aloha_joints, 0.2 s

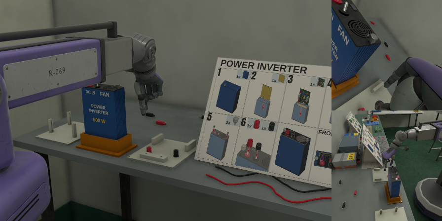R joints 17 87 109 15 -53 -26, 725 -149 141, 0 0 -100, 100 6 0, 13, tips 15 25 122, 15 70 123, 7 36 86, -9 31 78, -18 32 70. Torso joints 628. Base. Camera -546 -453 535, 94 18 -29, 18 -98 -2
[0.294, 1.522, 0.109, 0.263, -0.922, -0.448, 0.14, 0.015, 0.025, 0.122, 0.015, 0.070, 0.123, 0.007, 0.036, 0.086, -0.009, 0.031, 0.078, -0.018, 0.032, 0.070, 0.628, 0.000, 0.000, 0.000]

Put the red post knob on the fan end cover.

[0.331, 1.494, 0.123, 0.401, -0.965, -0.706, 0.14, 0.015, 0.025, 0.122, 0.015, 0.070, 0.123, 0.007, 0.035, 0.086, -0.009, 0.031, 0.077, -0.018, 0.032, 0.070, 0.628, 0.000, 0.000, 0.000]
